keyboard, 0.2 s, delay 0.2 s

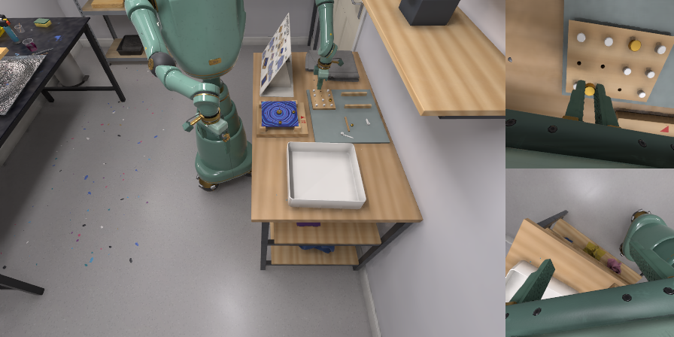R -149 739 645, 0 100 0, -76 0 64, 110. L 346 923 1200, 0 100 1, -10 1 -100, 15. Base. Camera 1797, -1 82 58, 100 2 0

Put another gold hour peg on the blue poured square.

L> a40 r13 s32 e12 x7
